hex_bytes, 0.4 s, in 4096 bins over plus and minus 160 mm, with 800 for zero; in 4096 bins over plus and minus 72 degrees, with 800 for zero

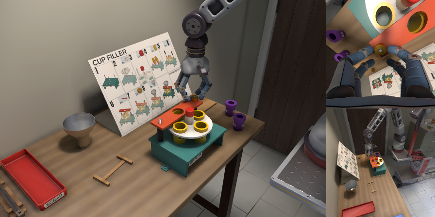R 102 497 852, 0 100 0, -97 0 -24, 30, tips 18 -23 146, 18 23 146, -18 22 146, -18 -23 147. Base. Camera 657, 0 55 84, 100 1 0

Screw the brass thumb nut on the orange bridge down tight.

8067E77FF80080085FF318008557F68007C27F180079B7EE80086D7EE800800800
